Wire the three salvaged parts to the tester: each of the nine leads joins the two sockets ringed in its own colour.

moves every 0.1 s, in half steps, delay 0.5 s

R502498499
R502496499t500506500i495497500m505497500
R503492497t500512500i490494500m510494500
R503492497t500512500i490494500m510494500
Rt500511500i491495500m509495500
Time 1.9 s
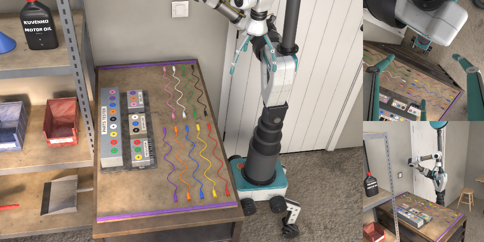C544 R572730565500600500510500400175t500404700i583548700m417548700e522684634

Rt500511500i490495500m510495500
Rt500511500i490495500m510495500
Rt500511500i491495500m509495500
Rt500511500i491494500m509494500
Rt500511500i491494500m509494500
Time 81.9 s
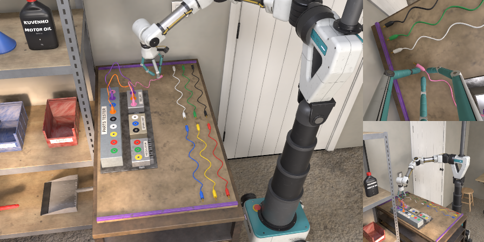C544 R476799636517597519437526427020t500483700i514508699m486508699e545685636

R506512500525500479500
Ri499499500m502499500
R509504503i497498500m504498500
R512502509
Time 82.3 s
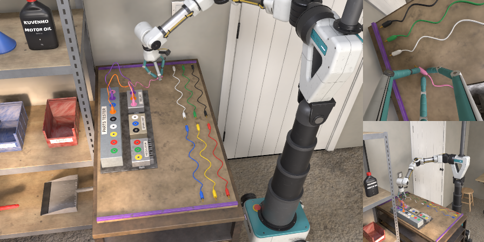C544 R477802637519596522437529428020t500483699i514508699m486508699e543687634

Ri497499500m504498500
Ri501501501m500501501
Rt500506498i494498498m505497498
Rt500508497i492497497m507496497
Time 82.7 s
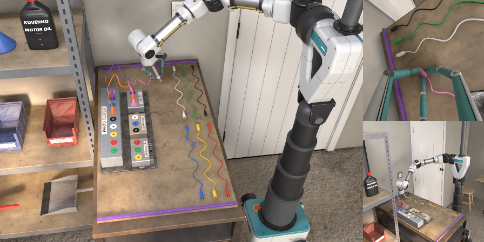C544 R478803637528591532440542432018t500483699i513507699m487507699e538690626

Ri491496497
Rt500508498i491495497m509495497
Rt500508498i490494496m510495496
Rt500509498i489494496m512494496
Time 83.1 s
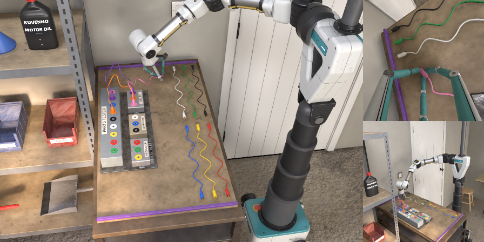C544 R478803638528591532440542432015t500483700i512506699m490505699e538690627

Rt500510497i487493495m513493495
R503496497t500511497i486492495m514492494
R503488497t500512497i484491494m516491494e495494496
R503470497t500513496i483491493m517491492
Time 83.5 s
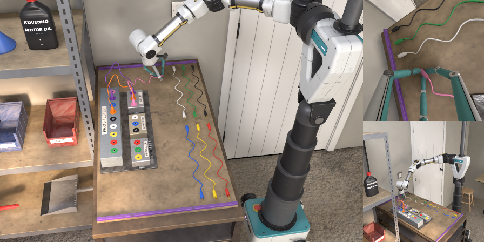C544 R479803639528591532440542432013t500485699i510506698m490505699e538690627

R503446497497502501500t500513496i481490492m519490492
R502420488494508506500
R499396468487514512500
R493390438480522520500e537444550
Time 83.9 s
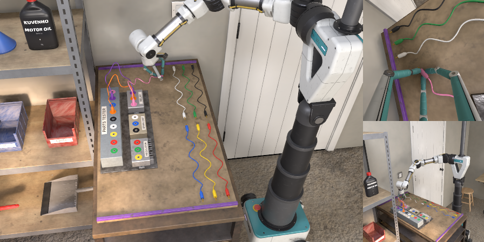C544 R479803639528591532440542432011t500486698i510505699m491505699e538690627

R489402409475530527500t500510496i480491491m520491491e539450546
R478420390471534534500e536464541
R468436384469538538500e531474532
R448450392470540542500
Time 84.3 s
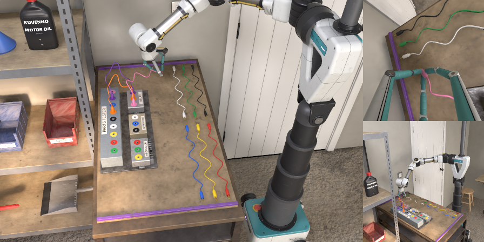C544 R478792636526593528436538433009t500488698i510505698m491504698e541683632

R425460407471542545500
R406470425475542546500t500509497m521492491
R393478438478540547500
R386486444483538547500t500509498i479492491
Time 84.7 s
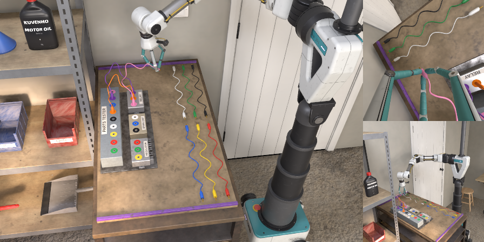C544 R473778619511599509419514443009t500488697i510505698m491504698e548675640

R382488444485534546500e472516473
R388496446488530538500
R394506451493522531500
R414522460496516522500
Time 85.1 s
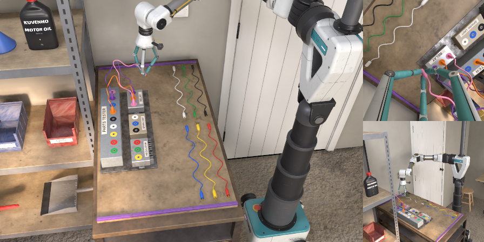C544 R457773604485599495408484464009t500488697i510505698m491505698e550675642

R439534474t500513495i482490492m519490492
R467532486
R487520495
hold
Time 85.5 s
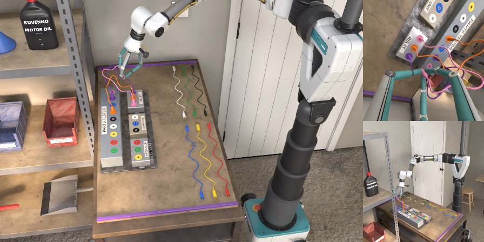C544 R435772595462592493409461484009t500488698i510505698m491505698e544678636

hold
hold
hold
hold
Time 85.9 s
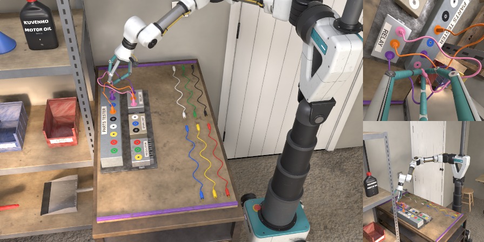C544 R426777591457590494411456487009t500489697i510505698m491505699e539682629

R508512503501500515500
R513528505500500528500
R516534504501500526500
R511526500
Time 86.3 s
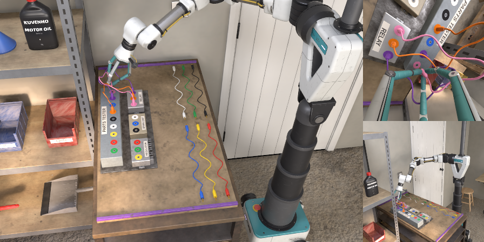C544 R426777591456590493411456487009t500489697i510505698m491505699e539683629

R504518495
R502516494499500502500
hold
hold
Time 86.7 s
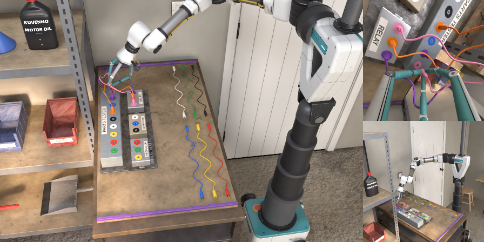C544 R426781593447585494416447487009t500489697i510505698m491505699e543686634

hold
hold
hold
hold
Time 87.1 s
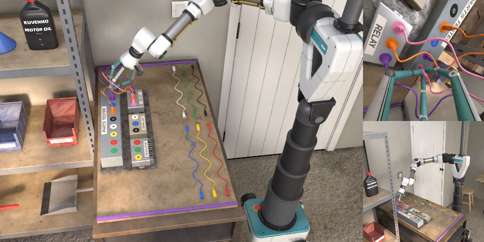C544 R426784592445583494418445487009t500490697i510505698m491505699e544689634

hold
hold
R503504499t500514495i478487490m522487490
R504510499t500519493i472484487m528484486
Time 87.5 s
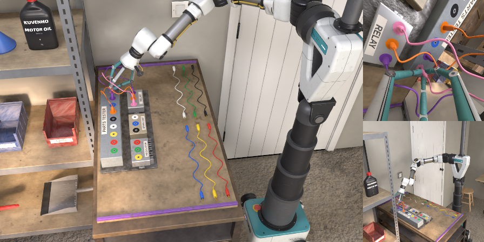C544 R426784592445583494418445487009t500490697i510505698m491505699e544689634

R504516499t500520492i471484485m529484485
R504520499
R504522499m529483485
R506522502
R506522500
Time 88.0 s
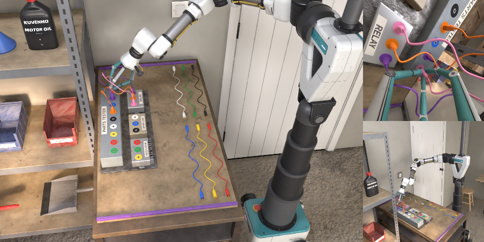C544 R426785592445583494418444487008t500490697i510505698m491505699e544689634

R508526503
R508528503
R508528503
R506526502
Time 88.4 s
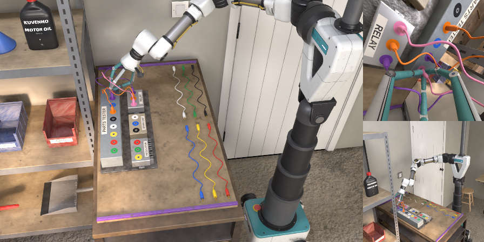C544 R427786592444583494418444487007t500492696i509507698m491506699e544690634

hold
hold
hold
R504508499t500511496i475481487m527482486
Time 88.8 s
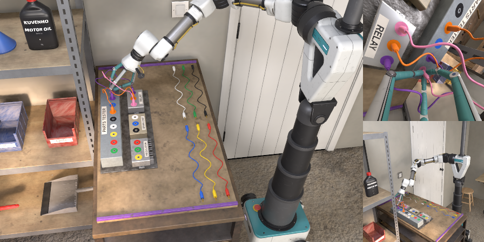C544 R427787593444582493419443487007t500495695i509509698m491507699e544691634

R503496499t500502500i487488494m514490493e496488499
R503494499t500491504i501496500m500498499
R503494499501500496500t500488504i506500501m495502501
R498488499502500482500t500489504i506501501m494503501
R490478498504500465500i505500501m494503501
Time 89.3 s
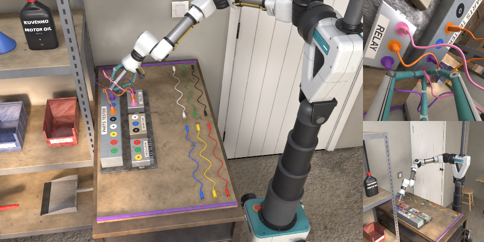C544 R427788593444582493419443487007t500496694i509510698m491507699e544691634

R485468495505500451500t500494502i504500501m498501501
R485464488506500443500t500501500i500499500m502499500
R489464483505500446500t500506500i495498500m505497500
R494468483503500456500m505497500
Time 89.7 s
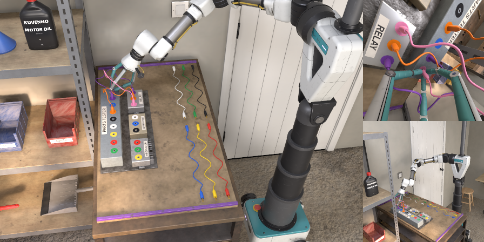C544 R427787593446584494417445487015t500487698i513509699m488507699e543689633

R500480487501500473500t500506500i495498500m505497500
R505488493t500507499i495498500m505497500
Rt500502499i495498500m505497500
Ri495498500m501499500
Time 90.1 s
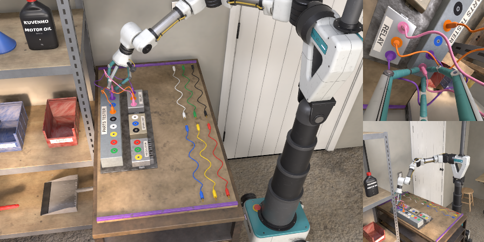C544 R425784594470595497406470486022t500482700i516508700m485508700e531684615

R504500499i495497500
R505506498t500505499i495498498m507496497
R507512498t500510497i491495495m512493495
R511520500t500511497i490494495m514492495
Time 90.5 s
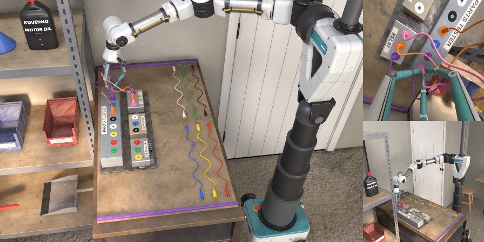C544 R425781592486599497402486486008t500490700i509505700m491506700e526685603

R511524500t500510497i488493495m515491494
R511530500501500498500t500511496i487492494m516490493
R510534497
R510536497
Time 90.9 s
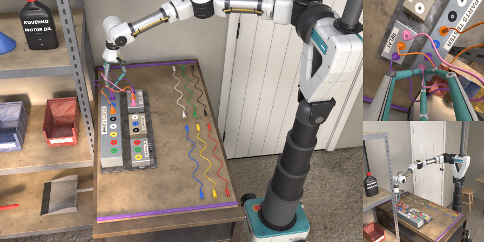C544 R425782592486599497402485486006t500490699i506503700m491505700e526686603

R509534499
hold
hold
hold
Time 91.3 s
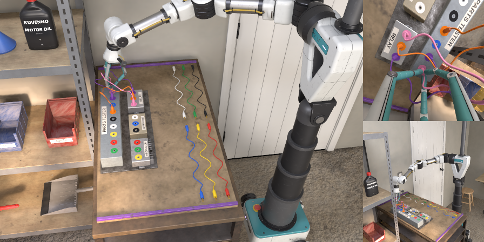C544 R426782592485599497402485486005t500492698i506505699m492507700e526687602

R504508499
R503494499t500509497m514489494
R503490499t500503499i493495497m508492496
R504490499t500493501i504502500m497499499
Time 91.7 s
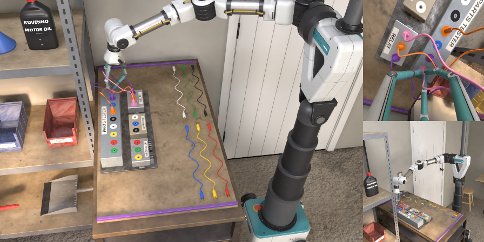C544 R426784592485599498402485486005t500492698i507505698m492507699e526688602

R506486500t500487501i512507501m489504500
R507478498t500487501i513508501m488506501
R511454498i512507501m490505501e505472517
R516428497m496502500e512454532
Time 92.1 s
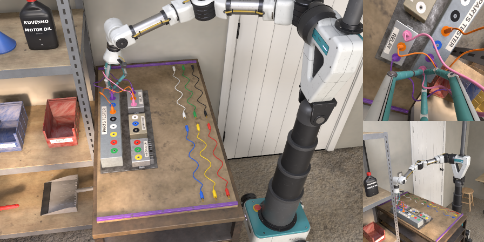C544 R426783592486599498402486485005t500491698i507504698m492506699e526687602

R522394499501500504500i502502500m499500500e518438556
R530370500i499499500
R541354498499494504500t500501500i498499500e533422567
R553352488497488501500
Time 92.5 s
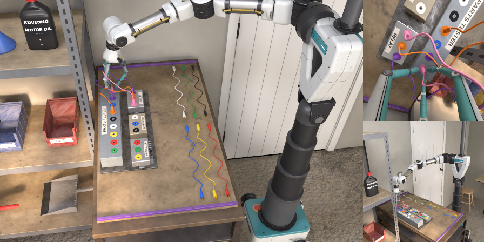C544 R426780592486599498402486485031t500478699i519511699m481511699e526685605

R582370468499474497500
R616426455502462490500
R629476443505450487500
R633508433506444483500e532494541
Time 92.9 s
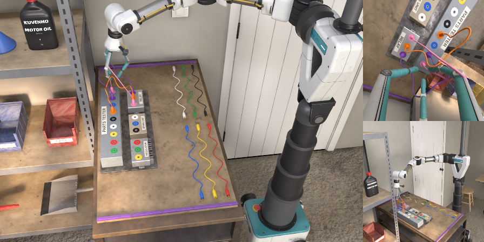C544 R430763593485599499402485485031t500477699i518508699m480511699e531673616

R630532424509436482500e516500521
R626546416511432481500e501506503
R618558409513428481500e490510488
R613566405514428484500e478512473
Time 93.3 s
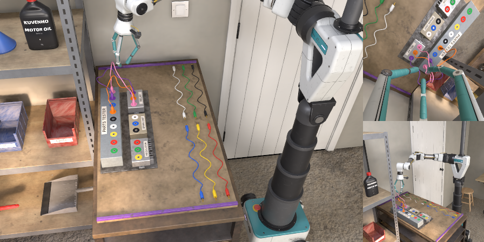C544 R447746586488599496407487466032t500478699i519511699m480511699e539664628

R610568404516426487500
R610570404517426487500
R610568404519428490500
R612572402518432492500t500503500i498499500m503499500
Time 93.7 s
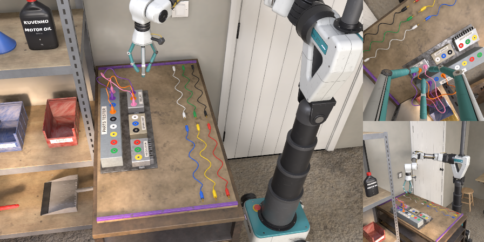C544 R469753573498600500427499432032t500478699i519511699m480511699e541664630

R610572402517436495500t500505500i496498500m504498500e458524427
R609574406516440497500m504498500
R597580420513448498500i498499499m503499499
R580588438511456500500t500506498i492496497m508496497
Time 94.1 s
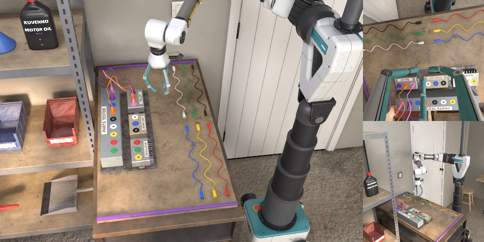C544 R488765558504599511463512408032t500478699i519511699m480511699e535666622

R552586462509468499500t500501500i498499500m502499500
R530574483504480499500t500504499i495497499m505497499
R512548496502490501500t500497501i503501502m497502502
hold
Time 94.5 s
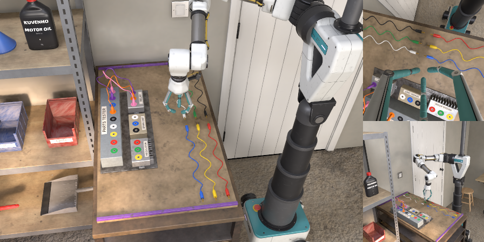C544 R506778543500598522498522402023t500483699i516509699m484509699e527671608

hold
hold
hold
R497524526
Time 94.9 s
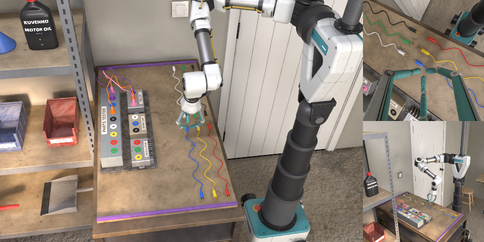C544 R512792538497597526513526404014t500486699i511507698m489507698e525679601

R495546549500498500500e513520535
R496556552e513522535
R497544533
R500530513
R502518501504500501500
